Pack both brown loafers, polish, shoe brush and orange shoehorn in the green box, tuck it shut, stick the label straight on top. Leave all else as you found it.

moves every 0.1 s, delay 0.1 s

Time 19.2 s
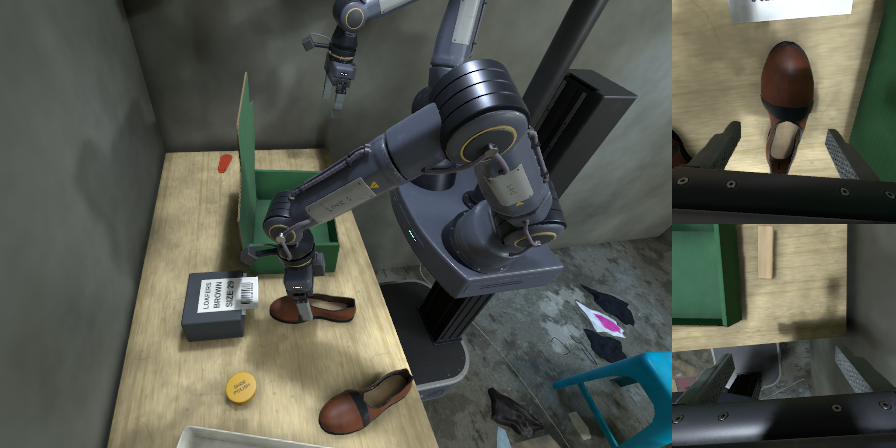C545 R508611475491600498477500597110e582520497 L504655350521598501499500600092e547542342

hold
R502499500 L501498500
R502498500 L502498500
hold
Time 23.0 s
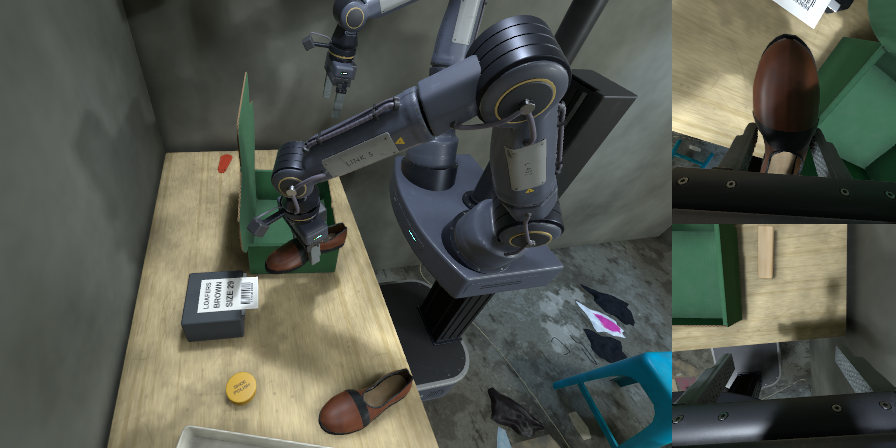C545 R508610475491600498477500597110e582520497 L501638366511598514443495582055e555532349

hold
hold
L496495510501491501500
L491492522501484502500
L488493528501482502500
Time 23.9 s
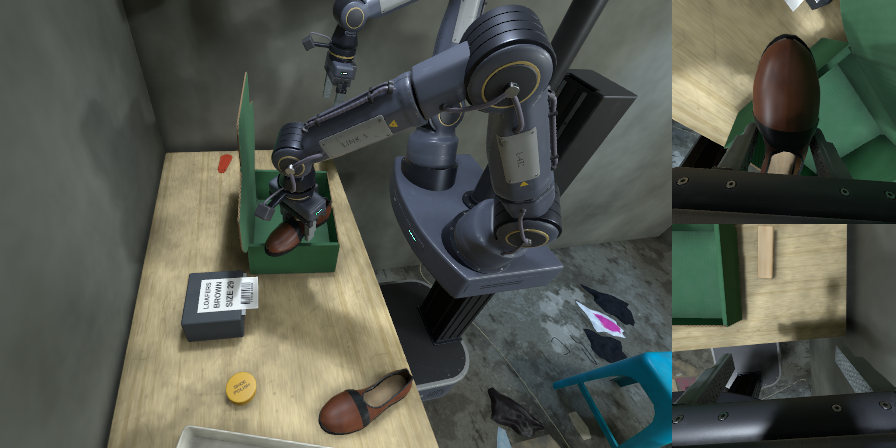C545 R508610475491600498477500597110e582520497 L494636383502598519418491556055e553531358

L486501531501482502500
L486502531501482502500
L486502531501482503500
L487503531501482502500
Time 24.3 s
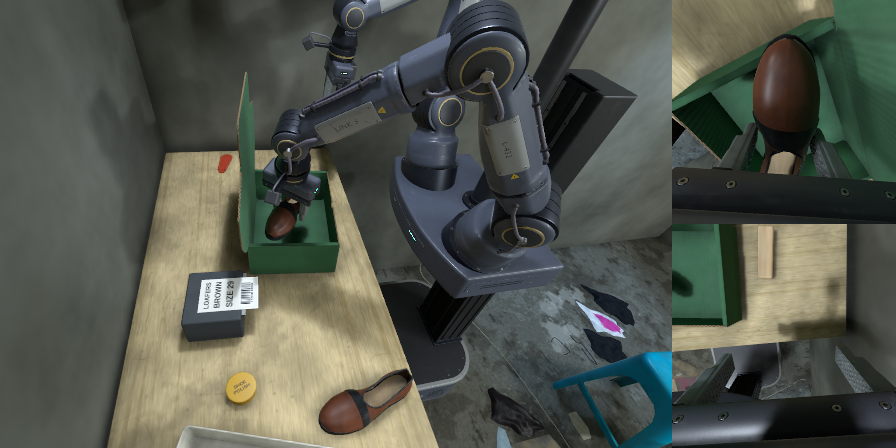C545 R508610475491600498477500597110e582520497 L487637397494598520406488532055e551532369

L487504531502482502500
L486504530502482502500
L487503528501483502500
L493501517500490502500
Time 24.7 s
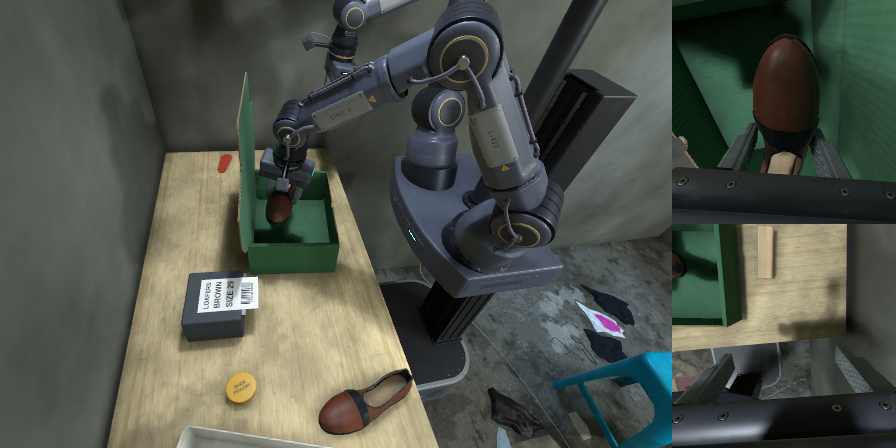C545 R508610476491600498477500597110e582520497 L481639411486597519401485505055e549535381

hold
L501499499
L501499499501500500500
hold
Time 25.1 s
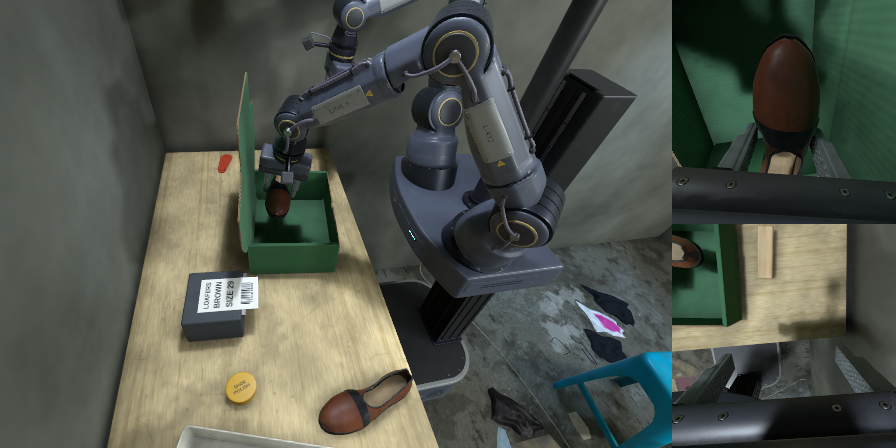C545 R508610475491600498477500597110e582520497 L480639414484597518401484499055e549535382

L501502499
L498521498
L495541497
L494548497
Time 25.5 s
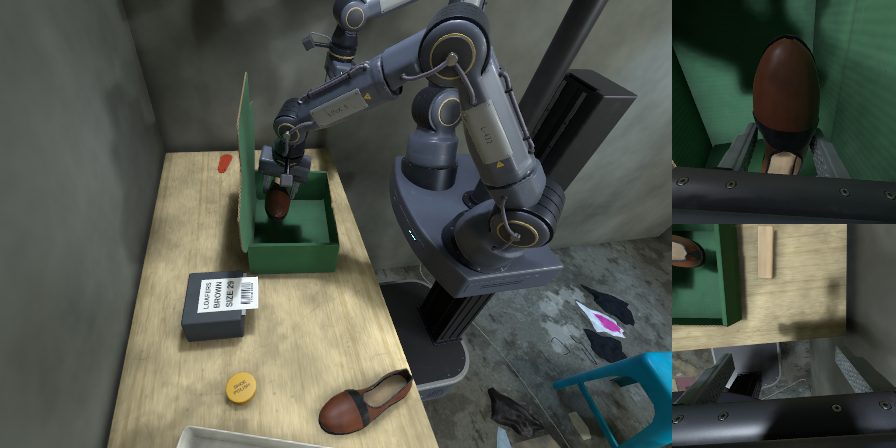C545 R508610476491600498477500597110e582520497 L479646413484597519401484499055e544540383

L495543498500500500500
L497535498
L497524498
L499516499
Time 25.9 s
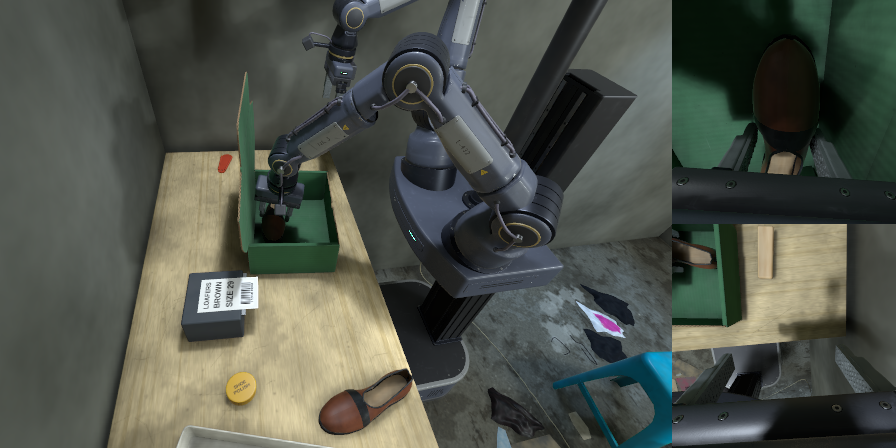C545 R508610476491600498477500597110e582520497 L477663413485597519401485499055e536550385

L499509499500500500513
L500504499
hold
hold
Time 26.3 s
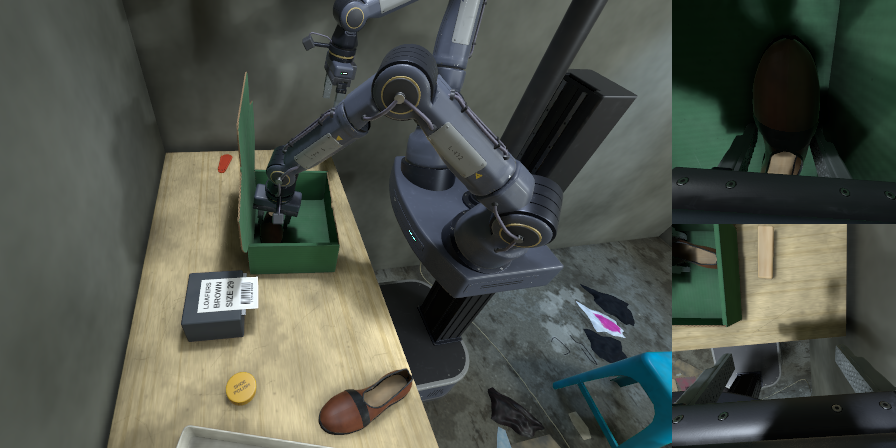C545 R508610476491600498477500597110e582520497 L476667413485597519401485499062e534552385

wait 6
L501499499
hold
hold
L502482498
L503463496500501500500
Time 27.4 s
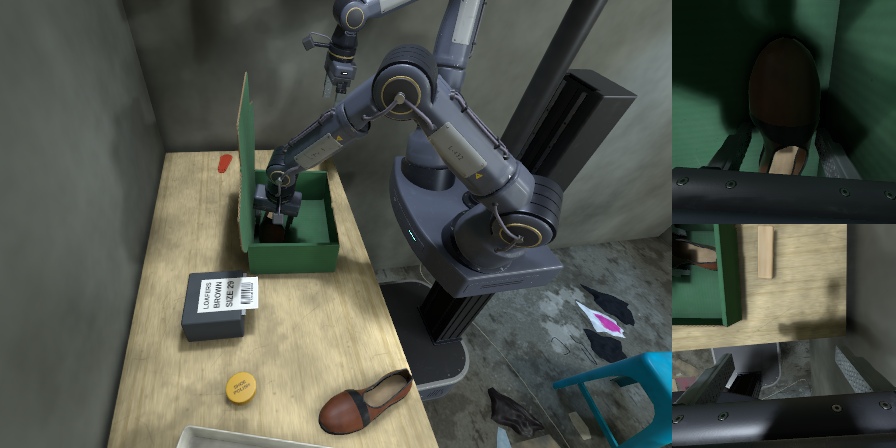C545 R508610476491600498477500597110e582520497 L476667412485597518401485499068e536550384

L503452497499505500500e519474489
L504450496498508499500e519475488
L508450488498511499500e521475485
L514457478497513500500
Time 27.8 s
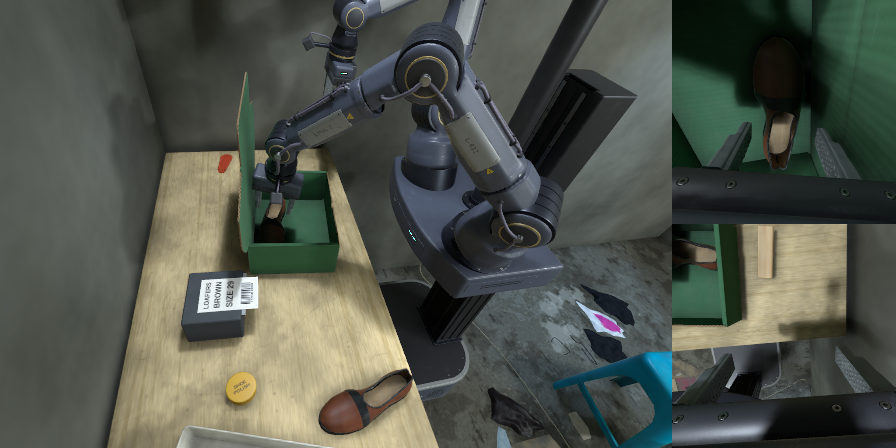C545 R508610476491600498477500597110e582519497 L477646411487597518401485508068e544539379

L521470464497514500500
L527484455497514499500
L529494451497513499500
L529498451497512499500
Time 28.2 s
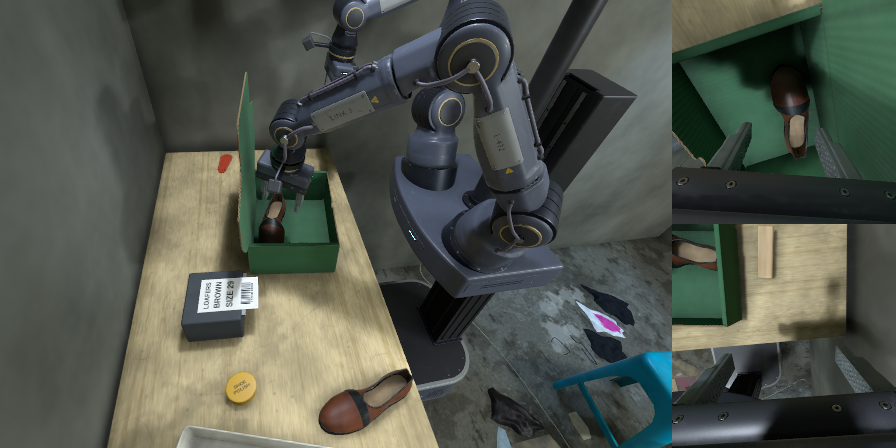C545 R508610475491600498477500597110e582520497 L486635394491598516405486529068e553530366

L528500452497511499500
L529500451497511499500
L529500451497511499500
L529500451497511500500
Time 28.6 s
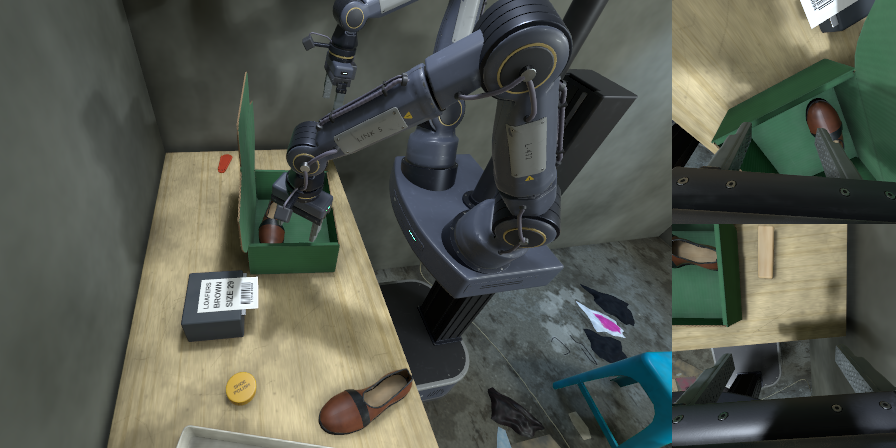C545 R508610475491600498477500597110e582520497 L497635373494599513411488545068e562526354

L528500452497511500500
L529500450497511499523
L529500452497511499500
L528501452497511499500
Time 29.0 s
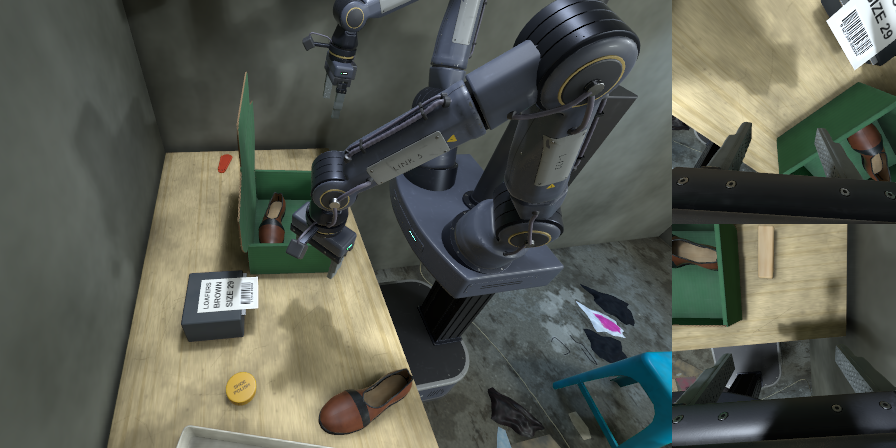C545 R508610475491600498477500597110e582520497 L509635351496599510420491560068e571524344

L529504451497512499500
L528509452497512499500
L527514454497511500500
L526518455497511500500
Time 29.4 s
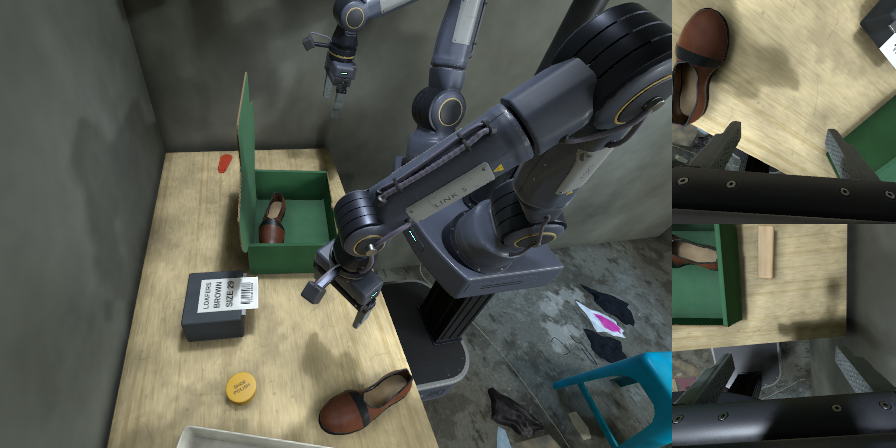C545 R508610475491600498477500597110e582520497 L520638330498600507432494573091e576525337

L526523456497512499500
L525527458497512499500
L524529458497512500500
L523528462497511500500
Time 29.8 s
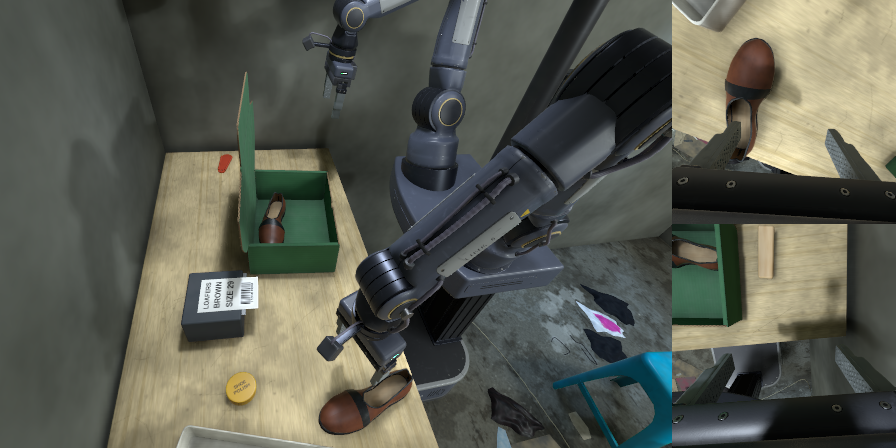C545 R508610475491600498477500597110e582520497 L530649311500600503446497584091e574530328

L514517477
L505504493499502500500
hold
L500499501499500500500
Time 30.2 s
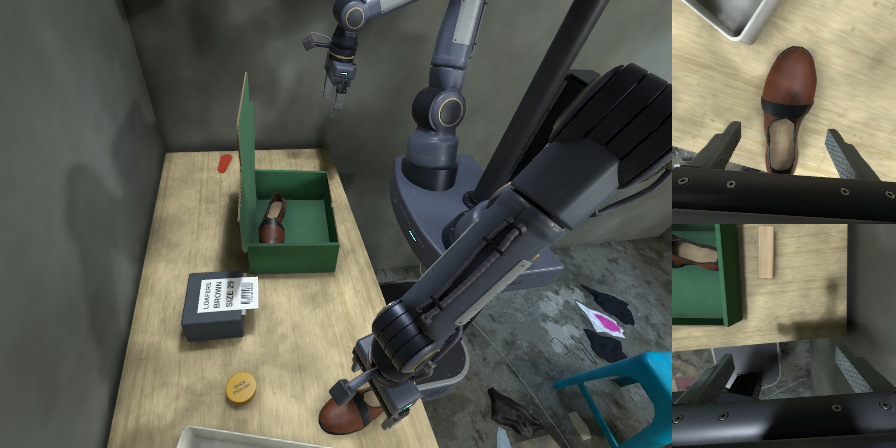C545 R508610475491600498477500597110e582520497 L535655302500600501453499588091e574532325

hold
hold
L501499501
hold
L501499502
